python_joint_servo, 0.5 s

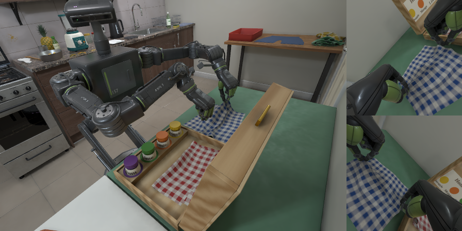R joints 82 5 -74 90 48 -89 64, 514 90 73, 0 0 -100, 97 25 0, 0, tips 13 41 123, 17 51 124, 7 44 65, -10 42 58, -21 41 53. L joints 83 64 -74 107 74 -67 27, 518 274 74, -1 0 -100, -96 29 1, 0, tips 15 -40 123, 17 -54 124, 7 -45 62, -10 -43 56, -22 -42 51. Torso joints 274. Base. Camera 821 -439 505, -56 61 -56, 77 63 -8
right.servo_j([1.439, 0.094, -1.293, 1.563, 0.841, -1.557, 1.109])
right.gripper.move(0.000)
right.move_thumb(0.013, 0.041, 0.123)
right.move_index(0.017, 0.051, 0.124)
right.move_middle(0.007, 0.044, 0.065)
right.move_ring(-0.010, 0.042, 0.058)
right.move_little(-0.021, 0.041, 0.053)
left.servo_j([1.445, 1.119, -1.286, 1.867, 1.285, -1.172, 0.479])
left.gripper.move(0.000)
left.move_thumb(0.015, -0.040, 0.123)
left.move_index(0.017, -0.054, 0.124)
left.move_middle(0.007, -0.045, 0.062)
left.move_ring(-0.010, -0.043, 0.056)
left.move_little(-0.022, -0.042, 0.051)
torso.move(0.274)
base.move(0.000, 0.000, 0.000)

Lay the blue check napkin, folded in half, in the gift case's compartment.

right.servo_j([1.461, 0.088, -1.273, 1.552, 0.860, -1.576, 1.094])
right.move_thumb(0.016, 0.046, 0.122)
right.move_index(0.018, 0.046, 0.123)
right.move_middle(0.006, 0.044, 0.071)
right.move_ring(-0.010, 0.040, 0.064)
right.move_little(-0.020, 0.039, 0.057)
left.servo_j([1.468, 1.112, -1.271, 1.858, 1.307, -1.205, 0.469])
left.move_thumb(0.016, -0.050, 0.120)
left.move_index(0.019, -0.042, 0.120)
left.move_middle(0.007, -0.045, 0.063)
left.move_ring(-0.010, -0.043, 0.055)
left.move_little(-0.021, -0.041, 0.051)
